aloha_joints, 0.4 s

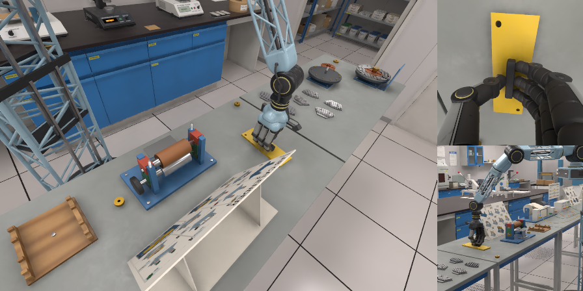R joints -19 86 -22 68 48 33 104, 824 96 38, 3 4 -100, -61 -79 -6, 12, tips 0 -19 176, 30 17 178, 0 16 178, -30 16 178. Torso joints 885. Camera 700 -562 626, -8 70 -71, 97 20 9
[-0.339, 1.503, -0.387, 1.185, 0.839, 0.575, 1.809, 0.08, 0.000, -0.019, 0.176, 0.030, 0.017, 0.178, 0.000, 0.016, 0.178, -0.030, 0.016, 0.178, 0.885]

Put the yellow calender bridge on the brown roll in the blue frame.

[-0.339, 1.466, -0.383, 1.221, 0.827, 0.576, 1.780, 0.00, 0.000, 0.005, 0.164, 0.030, 0.004, 0.173, 0.000, 0.003, 0.173, -0.030, 0.004, 0.173, 0.885]
